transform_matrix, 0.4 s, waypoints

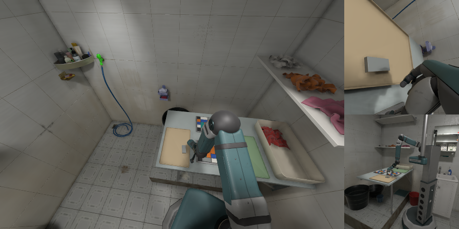R 466 279 917, 35 -19 -92, 45 89 -2, 37, tips 15 11 124, 15 83 125, 6 44 75. Base. Camera 8 213 1790, 58 34 -74, 50 -86 0
matrix: -0.825 0.447 0.347 0.466 0.405 0.895 -0.189 0.279 -0.395 -0.015 -0.918 0.917; gripper: 0.037; thumb: 0.015 0.011 0.124; index: 0.015 0.083 0.125; middle: 0.006 0.044 0.075
base: 0.000 0.000 0.000

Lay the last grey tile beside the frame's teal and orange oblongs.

matrix: -0.819 0.157 0.551 0.429 0.140 0.987 -0.074 0.345 -0.556 0.017 -0.831 0.899
